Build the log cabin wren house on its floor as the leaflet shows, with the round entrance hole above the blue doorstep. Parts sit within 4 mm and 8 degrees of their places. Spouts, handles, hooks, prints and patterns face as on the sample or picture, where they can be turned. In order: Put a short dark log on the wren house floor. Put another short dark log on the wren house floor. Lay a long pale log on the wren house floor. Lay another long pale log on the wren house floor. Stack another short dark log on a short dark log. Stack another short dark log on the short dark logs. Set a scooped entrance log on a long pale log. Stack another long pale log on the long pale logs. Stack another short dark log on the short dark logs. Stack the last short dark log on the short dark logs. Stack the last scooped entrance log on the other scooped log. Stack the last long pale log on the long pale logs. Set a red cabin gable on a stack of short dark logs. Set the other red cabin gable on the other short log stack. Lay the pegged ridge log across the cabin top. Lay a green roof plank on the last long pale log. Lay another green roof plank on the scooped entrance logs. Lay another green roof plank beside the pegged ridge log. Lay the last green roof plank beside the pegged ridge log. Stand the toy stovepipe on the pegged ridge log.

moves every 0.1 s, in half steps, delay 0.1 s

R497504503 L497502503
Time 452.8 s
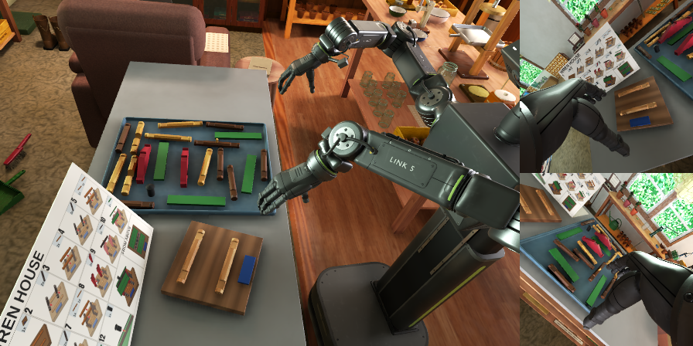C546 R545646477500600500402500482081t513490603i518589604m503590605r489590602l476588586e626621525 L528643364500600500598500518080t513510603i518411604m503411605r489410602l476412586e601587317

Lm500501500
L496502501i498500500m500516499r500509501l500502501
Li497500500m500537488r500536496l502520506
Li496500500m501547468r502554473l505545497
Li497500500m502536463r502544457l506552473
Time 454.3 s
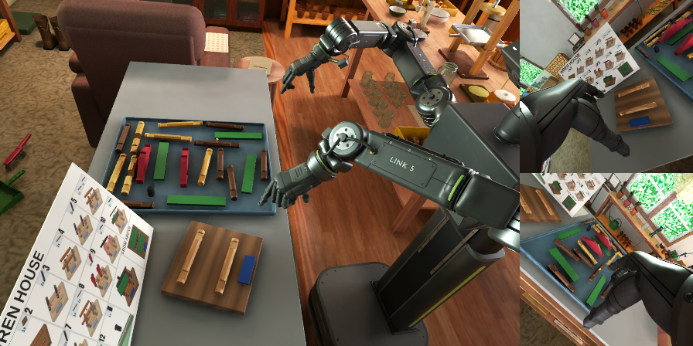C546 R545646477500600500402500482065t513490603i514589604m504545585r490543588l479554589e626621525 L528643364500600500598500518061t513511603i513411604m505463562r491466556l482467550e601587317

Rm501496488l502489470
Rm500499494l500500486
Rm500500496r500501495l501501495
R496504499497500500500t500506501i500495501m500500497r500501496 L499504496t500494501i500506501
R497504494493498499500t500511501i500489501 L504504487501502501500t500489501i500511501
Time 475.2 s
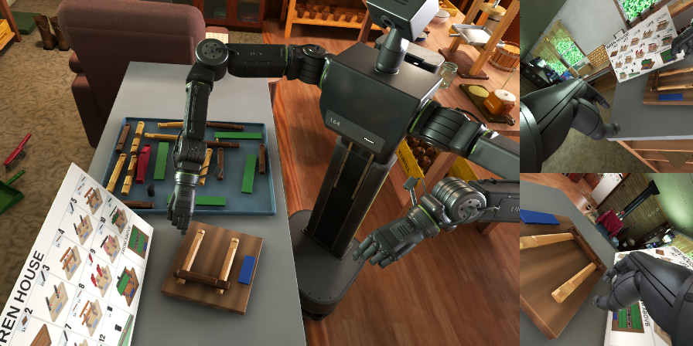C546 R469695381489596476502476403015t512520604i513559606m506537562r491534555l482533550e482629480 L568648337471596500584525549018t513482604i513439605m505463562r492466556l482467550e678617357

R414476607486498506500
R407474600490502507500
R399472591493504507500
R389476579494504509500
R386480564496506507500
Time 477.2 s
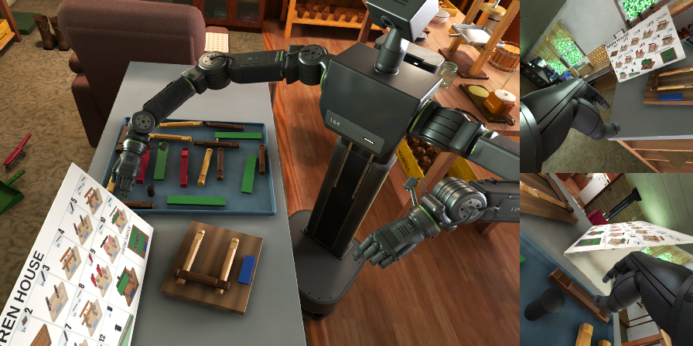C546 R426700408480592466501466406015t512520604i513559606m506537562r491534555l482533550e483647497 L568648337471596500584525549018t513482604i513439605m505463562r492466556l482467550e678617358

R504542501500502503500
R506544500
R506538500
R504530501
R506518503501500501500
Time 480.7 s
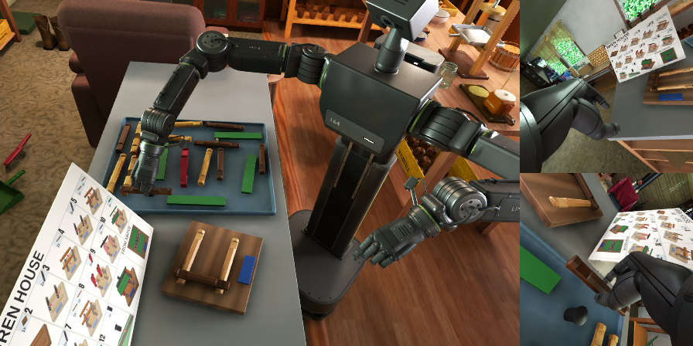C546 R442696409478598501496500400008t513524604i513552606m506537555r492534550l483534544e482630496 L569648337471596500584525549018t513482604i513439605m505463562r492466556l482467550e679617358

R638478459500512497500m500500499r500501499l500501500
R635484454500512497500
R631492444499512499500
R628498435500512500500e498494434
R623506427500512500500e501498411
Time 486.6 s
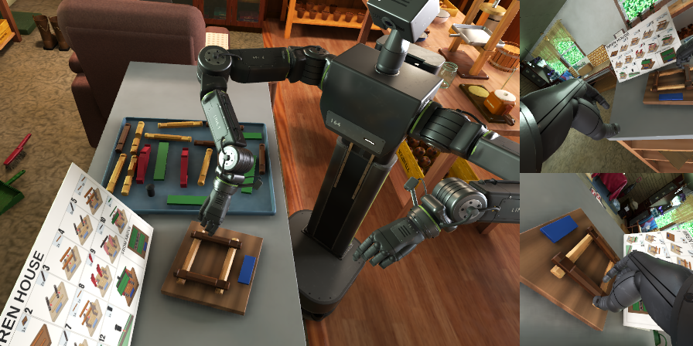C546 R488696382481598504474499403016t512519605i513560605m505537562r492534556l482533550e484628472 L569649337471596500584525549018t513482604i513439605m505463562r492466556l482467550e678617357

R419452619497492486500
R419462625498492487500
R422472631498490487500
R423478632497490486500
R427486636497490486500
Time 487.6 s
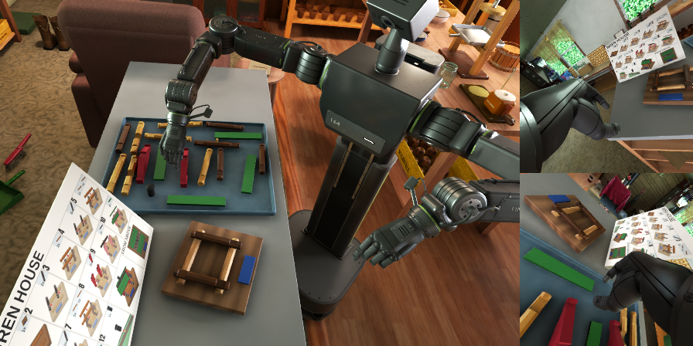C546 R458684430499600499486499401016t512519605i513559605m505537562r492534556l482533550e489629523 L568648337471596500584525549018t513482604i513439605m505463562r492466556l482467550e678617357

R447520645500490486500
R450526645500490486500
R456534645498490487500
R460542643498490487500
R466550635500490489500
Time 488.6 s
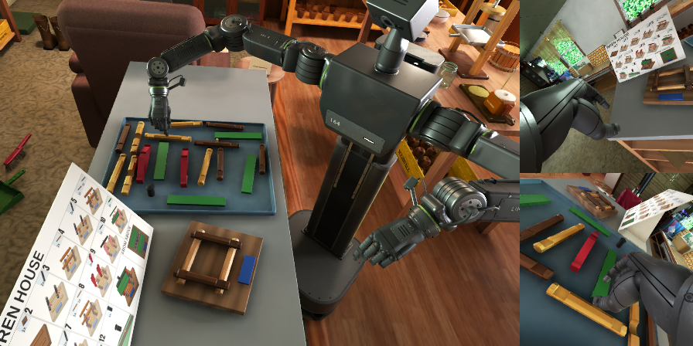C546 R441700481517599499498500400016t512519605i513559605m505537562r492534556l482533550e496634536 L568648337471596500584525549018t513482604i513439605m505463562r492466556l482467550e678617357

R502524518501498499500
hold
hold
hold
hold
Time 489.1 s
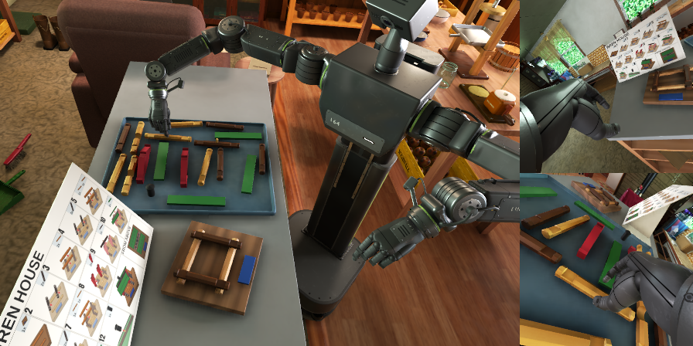C546 R441704485517598500500500400016t512519605i513559605m505537562r492534556l482533550e496634535 L568648337471596500584525549018t513482604i513439605m505463562r492466556l482467550e678617358

hold
R504492501e487494482 L503494500e480478492
R504478501e489480483 L503480500e480464492
R504458501e490464485 L504460499e480448492
R506440500e490452487 L506442500e480436492
R506434500e490446487 L506436500e480430492
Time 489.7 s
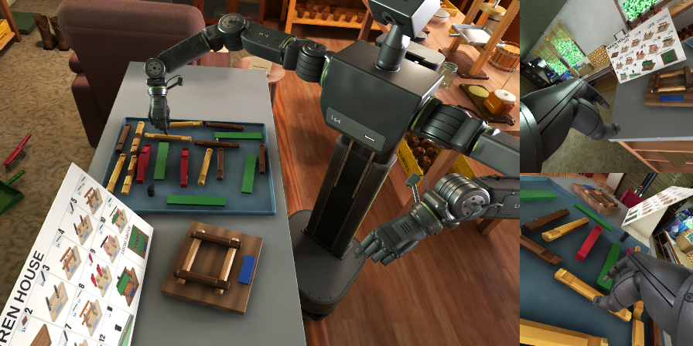C546 R440701485517598500500500400016t512519605i513559605m505537562r492534556l482533550e496632535 L568645337472596500584525549018t513482604i513439605m505463562r492466556l482467550e678615357

R506436500e490444485 L506438500e480430492
R506440500e489444483 L506444500e480430492
R506444500e487444482 L504446501e480430492
R506444500e487444482 L503446500e480430492
R506444500e487444482 L503446500e480430492
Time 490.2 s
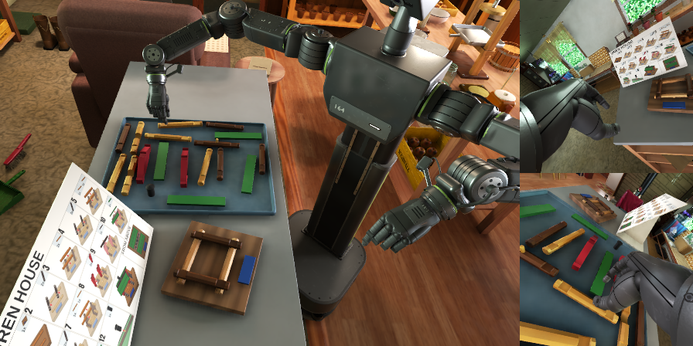C546 R441689485517598500500500400016t512519605i513559605m505537562r492534556l482533550e496621536 L569633337471596500584525549018t513482604i513439605m505463562r492466556l482467550e678604358

R506444500e487444482 L503446500e480430492
R506448500e487446482 L506450500e480432492
R506456500e484448479 L506460500e482436490
Re486462477 Le482452490
hold
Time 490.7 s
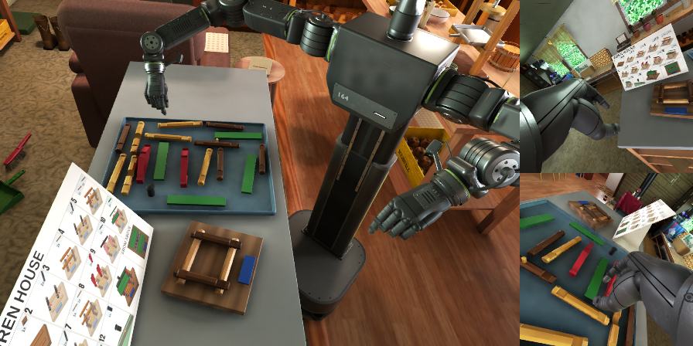C546 R440679485517598500499500400016t512519605i513559605m505537562r492534556l482533550e496609535 L568623337471596499584525549018t513482604i513439605m505463562r492466556l482467550e678592358

L506498500
hold
hold
R506500500
R501508501
R494516500
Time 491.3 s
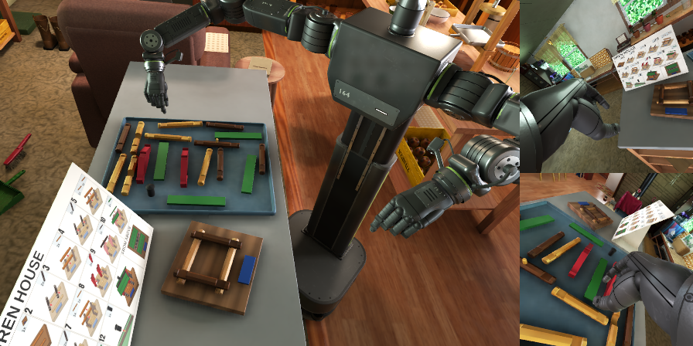C546 R440678485517598500500500400016t512519605i513559605m505537562r492534556l482533550e496608535 L568623337471596500584525549018t513482604i513439605m505463562r492466556l482467550e678591358

R480526500
R463534500
R445548499
R443562498e448568373
R479572499e470568417
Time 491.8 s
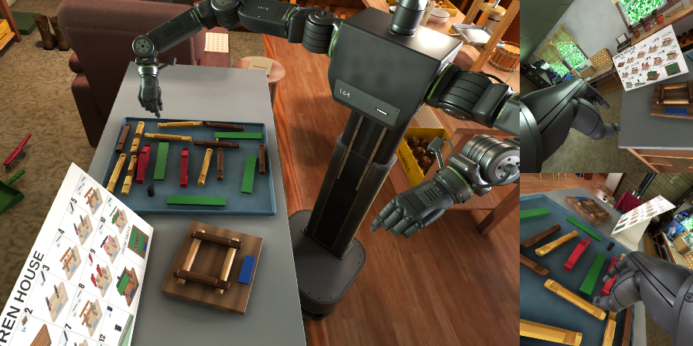C546 R434685485518598500500500400016t512519605i513559605m505537562r492534556l482533550e491610527 L569622337471596499584525549018t513482604i513439605m505463562r492466556l482467550e678591358

R525576500e497552475
R559568505e511532517
R569550507
R559534505
R542524503
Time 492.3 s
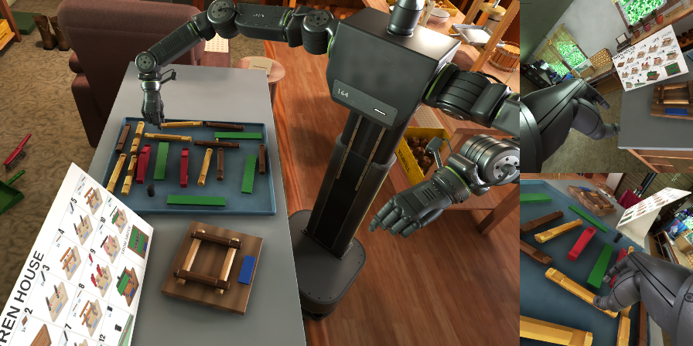C546 R437698485518598500500500400016t512519605i513559605m505537562r492534556l482533550e490616524 L568622337472596499584525549018t513482604i513439605m505463562r492466556l482467550e679592358

R525516500
hold
hold
hold
hold
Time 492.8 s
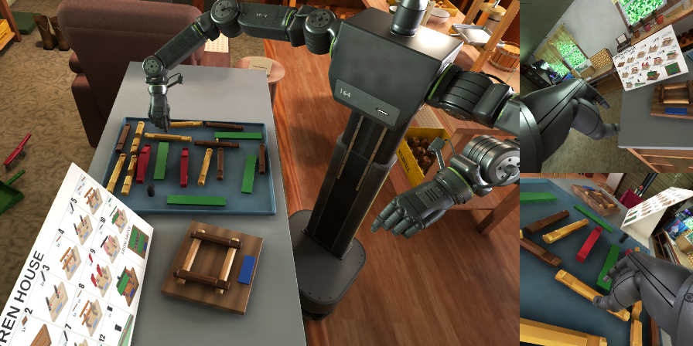C546 R440700485518598500500500400016t512519605i513559605m505537562r492534556l482533550e491616526 L569623337471596500584525549018t513482604i513439605m505463562r492466556l482467550e678591357

hold
hold
hold
R508494500
R508494497
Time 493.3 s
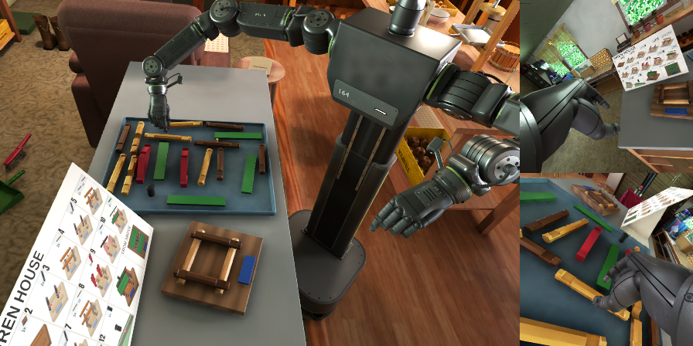C546 R440700485518598500500500400016t512519605i513559605m505537562r492534556l482533550e491616526 L568623337471596500584525549018t513482604i513439605m505463562r492466556l482467550e679591358

hold
hold
hold
hold
hold
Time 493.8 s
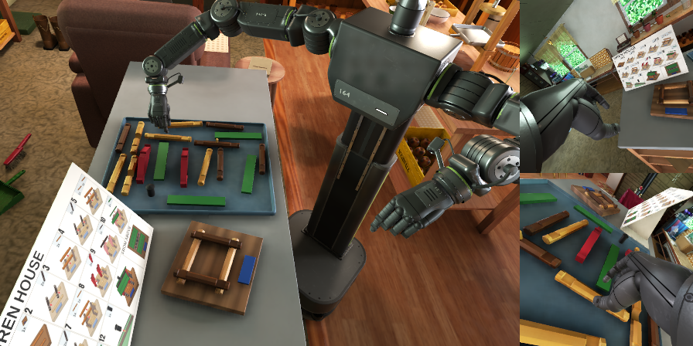C546 R441700485518598500500500400016t512519605i513559605m505537562r492534556l482533550e491616526 L568623337472596500584525549018t513482604i513439605m505463562r492466556l482467550e678591358

hold
R507508501
R507520501
R506536500
R504544501e491550460
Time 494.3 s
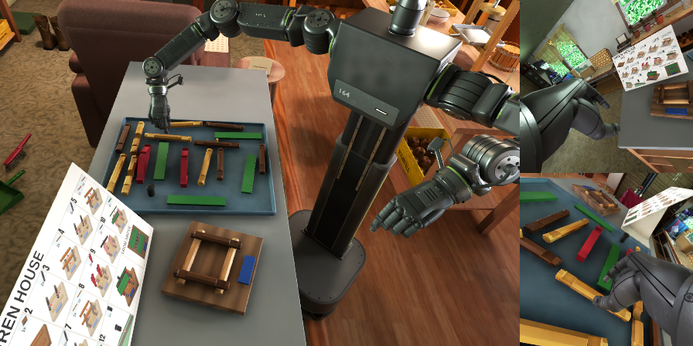C546 R441701485518598500500500400016t512519605i513559605m505537562r492534556l482533550e491616526 L569622337471596500584525549018t513482604i513439605m505463562r492466556l482467550e679591358

R504546501
R506542500
R506532500
R506520500
hold
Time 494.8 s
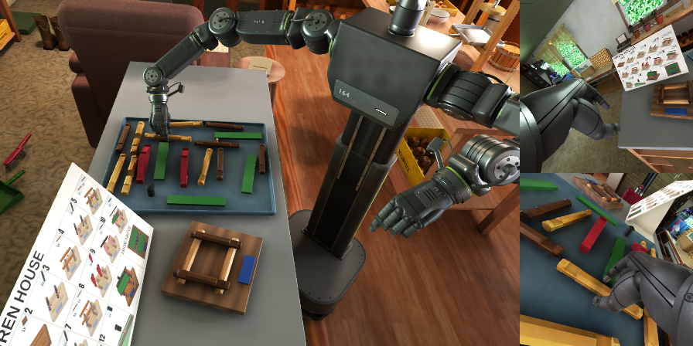C546 R440709485518598500500500400016t512519605i513559605m505537562r492534556l482533550e490623522 L568623337472596500584525549018t513482604i513439605m505463562r492466556l482467550e678591358

hold
R508500500
R508498500499500501500t500503500i500498500
Rt500505500i500495500
Rt500505500
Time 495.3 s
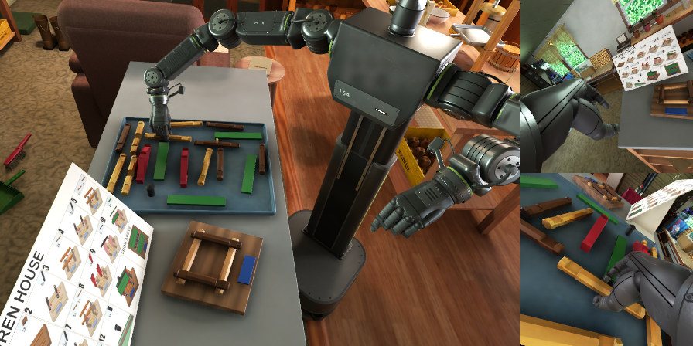C546 R441710485517598500499500400015t512521605i513559605m505537562r492534556l482533550e490624522 L569622337471596500584525549018t513482604i513439605m505463562r492466556l482467550e679591358

Rt500505500i500495500
Rt500504500i500495500
R506500500t500501500i500499500
Rt501505498i501495498r500500499l500500499
Rt501508497i501493497m500500497r500500497l500500498
R506498500i501493498
R506488500t500508498i500493498l501500498
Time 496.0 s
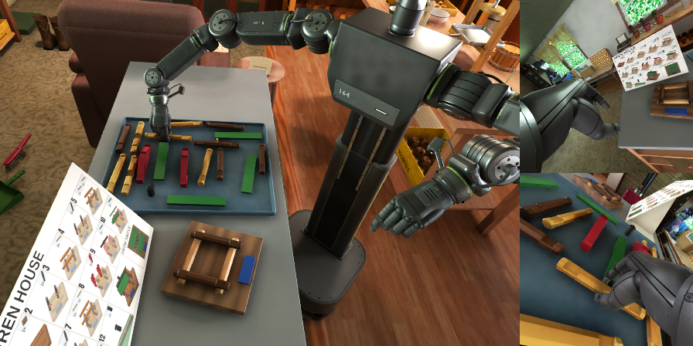C546 R441710485517598499500499400007t513525604i513554605m505537561r492534554l482533549e491624522 L568623337471596500584525549018t513482604i513439605m505463562r492466556l482467550e678591358

R506474497500502500500m500500497r500500498l501500498e501502499
R506454489501506499500i501492498r500500498e500492508
R504438476501510496500
R504424450501518493500m500500497r499500498l500500498
R501416425499526490500
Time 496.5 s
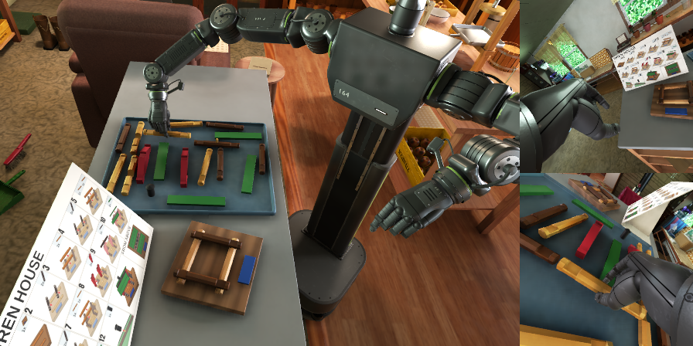C546 R440702482519598499495500400007t512525604i513554605m505537556r492534551l483533546e492619526 L568622337471596500584525549018t513482604i513439605m505463562r492466556l482467550e679591358

R504416400498534487500
R508420384500540486500m500501499r500501498l500501499
R512426371503544483500
R517434366503548483500
R525442361503550483500
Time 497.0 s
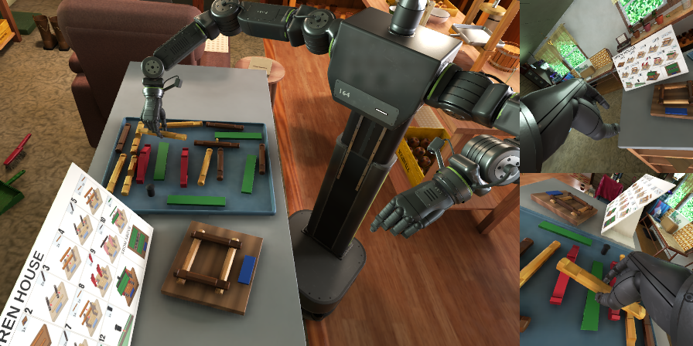C546 R441689463527596495474503404008t512525604i513554605m505538554r492535549l482534545e491615527 L568622337471596500584525549018t513482604i513439605m505463562r492466556l482467550e678591358

R532450363503550483500
R539458364504550484500
R546464365506550486500e473500437
R551470368507552487500e471496429
R556476370508552489500
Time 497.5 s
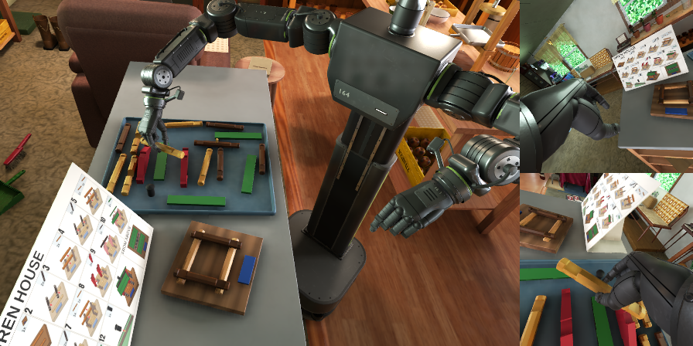C546 R447680437534593489445510417008t512525604i513554605m505538554r492535549l482534545e488614521 L568622337472596499584525549018t513482604i513439605m505463562r492466556l482467550e678591358

R560482371510552490500
R566488374511552494500
R571492376511552497500
R576496378511554500500
R580502379511554503500
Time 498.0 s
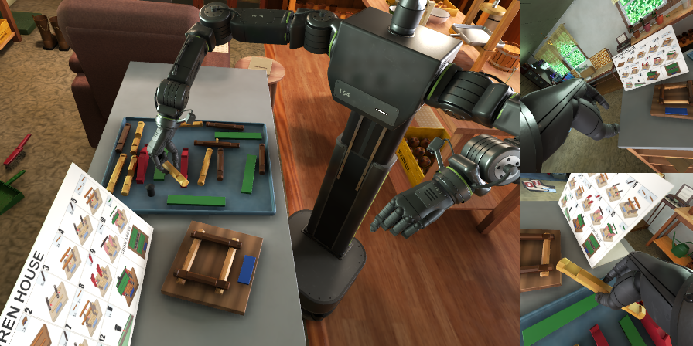C546 R458678412535592484422519441008t512526604i513554605m505538554r492535549l482534545e484613506 L568622337472596499584525549018t513482604i513439605m505463562r492466556l482467550e678591358

R584508381511554506500e495514363
R590512383511552508500e503512354
R594518385511552511500e516512341
R597524388511550514500e530514336
R600528390510550515500e546510329
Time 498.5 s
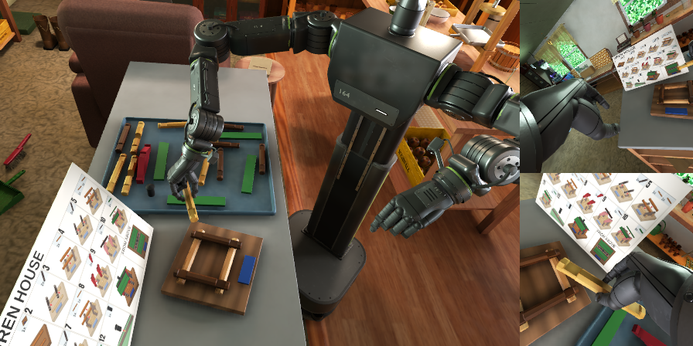C546 R474680390525595482406520472008t512526604i513554605m505538554r492535549l482534545e482616482 L568623337472596499584525549018t513482604i513439605m505463562r492466556l482467550e678591358

R605538393509550520500e565500320
R607544397507548521500e585490317
R603552405506546523500e605490323
R594556413504542521500e619500339
R579558429503536520500e618520372
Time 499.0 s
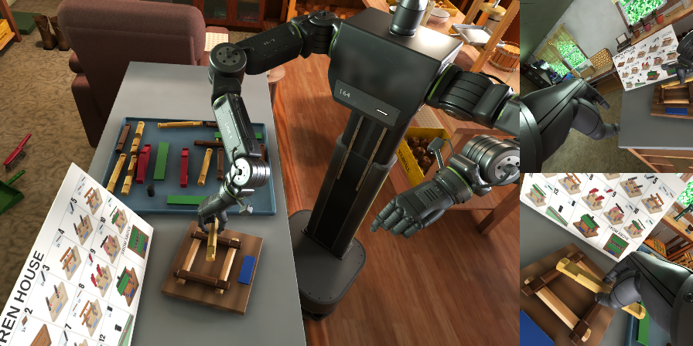C546 R492688370508598482401509505008t512526604i513554605m505538554r492535549l482534545e494615449 L568622337472596499584525549018t513482604i513439605m505463562r492466556l482467550e678591358

R563554444502528516500e607536403
R546546464500520511500
R531536477500514508500
R518524490
hold
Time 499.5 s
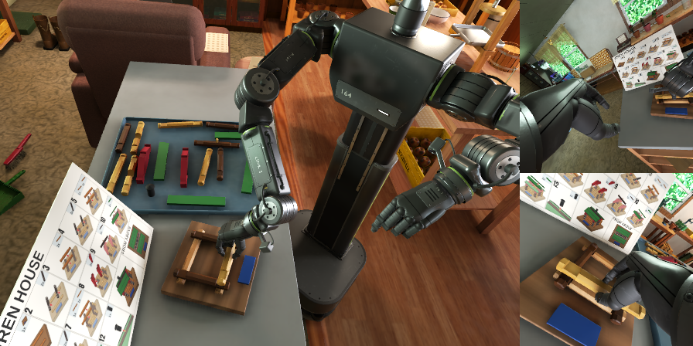C546 R501697360496599483402500521008t512526604i513554605m505538554r492535549l482534545e513620430 L569622337471596500584525549018t513482604i513439605m505463562r492466556l482467550e678590357

hold
Rt502507498r500501499l500501499
hold
hold
hold
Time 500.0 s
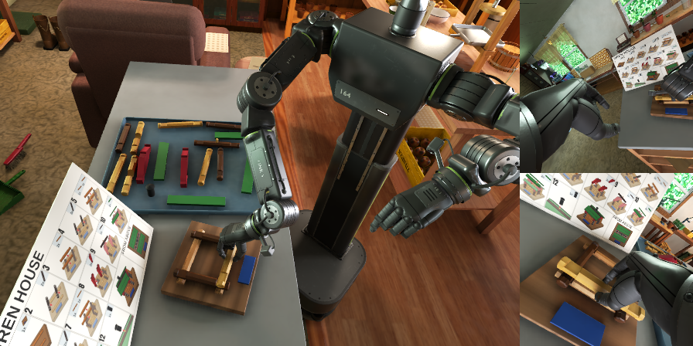C546 R502699360496599483403499522008t513525604i513554605m505538554r492536548l482535544e515622429 L568622337472596500584525549018t513482604i513439605m505463562r492466556l482467550e678591357

hold
R500502503
R500504503
hold
hold
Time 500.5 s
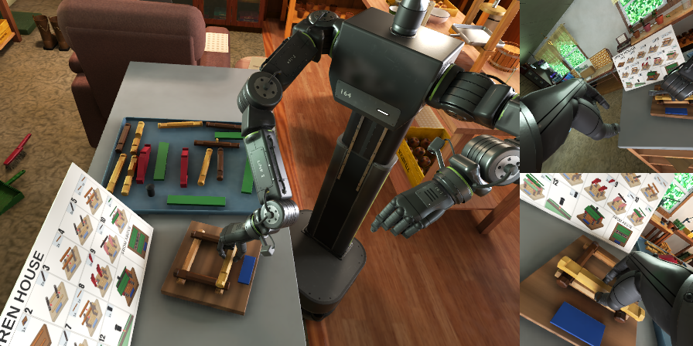C546 R502699360496599483402499522008t513525604i513554605m505538554r492536548l482535544e515622429 L569622337471596500584525549018t513482604i513439605m505463562r492466556l482467550e678590357

hold
hold
hold
R501504501
R500506500501498501500t500507498
R497510500503496503500
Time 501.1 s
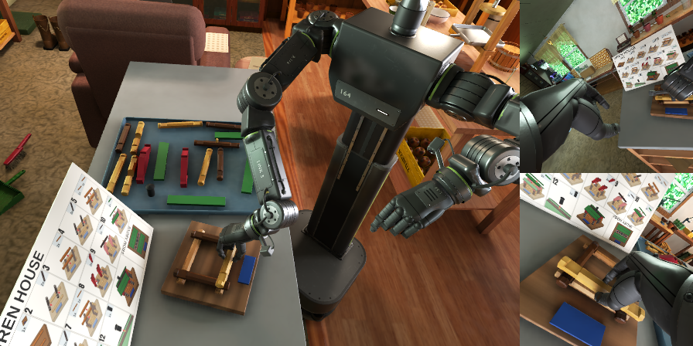C546 R501699360496599483402499522008t513525604i513554605m505538554r492536548l482535544e515622429 L568622337471596500584525549018t513482604i513439605m505463562r492466556l482467550e678591357

R499512499
R500514500e511524497
R501514501e508526500
R503514503e508524500
R503512503e508520500
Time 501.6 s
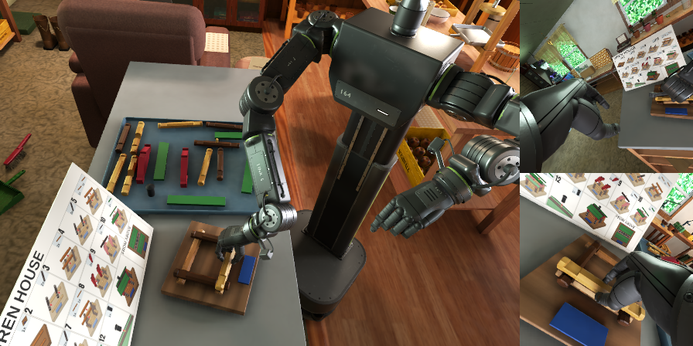C546 R501702360495599485402498520008t513525604i513554605m505538554r492536548l482535544e516625429 L568622337472596500584525549018t513482604i513439605m505463562r492466556l482467550e678591357

R503512503e508518500
R504510501e508520500
Re507520501
R504506501t500506499i501494499
R503502503t500502500i500498500
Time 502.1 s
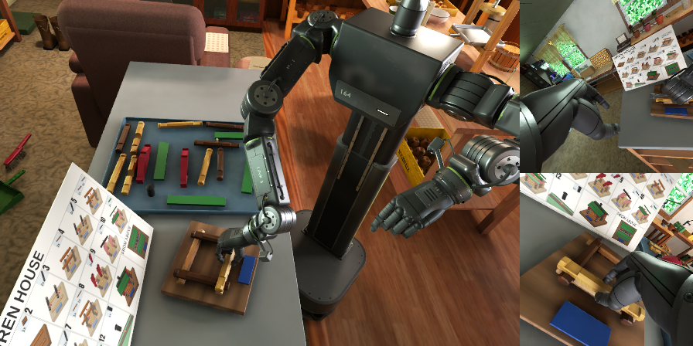C546 R501704360495599485402498521008t513525604i513554605m505538554r492536548l482535544e517627429 L568622337472596500584525549018t513482604i513439605m505463562r492466556l482467550e678591357

Rt500499500i500501500
Rt500499500i500501500
Rt500498500i500502500
Rt500498500i500502500
Rt500496500i500503500
Ri500503500m500500501r500500501l500500501
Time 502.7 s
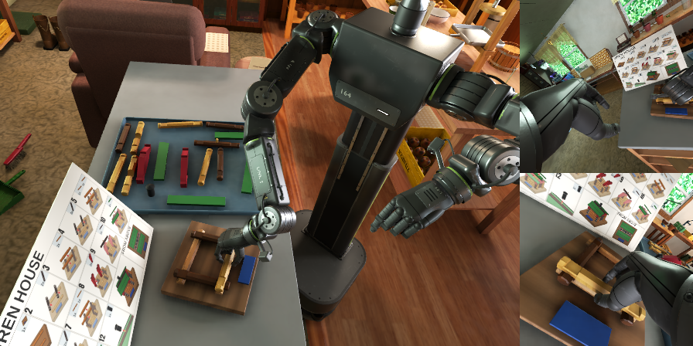C546 R501704360495599485402498521012t513523604i513557605m505538554r492536548l482535544e517628430 L568622337472596500584525549018t513482604i513439605m505463562r492466556l482467550e678590357

Rt500497500m500499504r500498503l500498502
Ri500502500m500499506r500498505l500499502
Rm500499506l501498503
Rt500499500m500500502r500500503
Rm500500502r500501503l501499503
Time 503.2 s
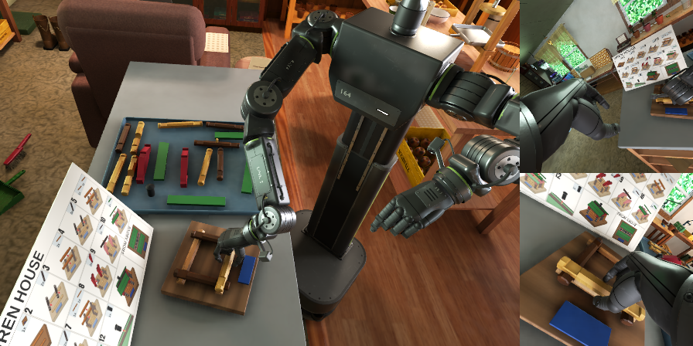C546 R501704360495599485402498520017t513519604i513560605m505537560r492534554l482533548e517628430 L569622337471596500584525549018t513482604i513439605m505463562r492466556l482467550e678590357

Rm500500502r500500502
Rr500500502
Rl500500501
hold
Rl500500501
R504490501
R501476504
R490462513501498501500e476464504
R475452526e459444513
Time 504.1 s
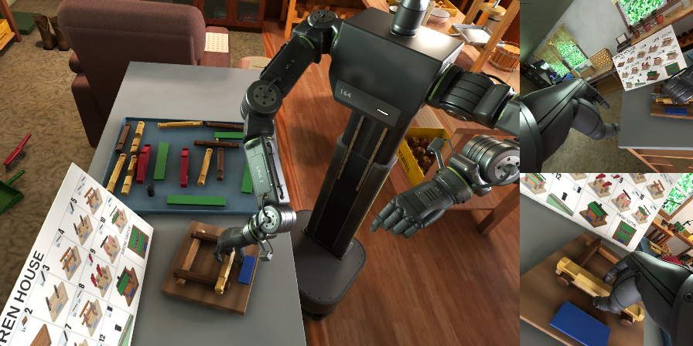C546 R501703360495599484402498520017t512519604i513560605m505536562r492534556l482532550e516628430 L568622337471596500584525549018t513482604i513439605m505463562r492466556l482467550e678590357

R452450546500496503500t500505499i500495499m500500499r500500499e442426524
R430452566t500501500i500498500m500501500r499500500e428426542
R411460581500496503500t500504499i500496499r500500499e418434566
R399466591503496503500t500499500i500501500m500500501r500500501e420446576
R395474595503494503500
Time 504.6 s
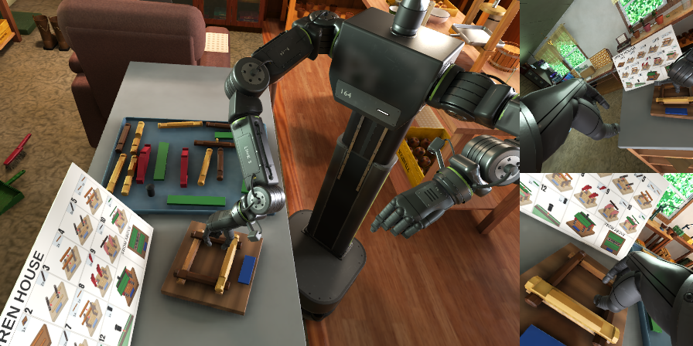C546 R491694368493598484402496518014t513521604i513557605m505537562r491534555l482532550e505615436 L568622337471596500584525549018t513482604i513439605m505463562r492466556l482467550e678590357

R393478597503494503500t500498501
R393482597501494504500
R393484597501494504500
R395490598501494504500
R393492597501492504500r500500499
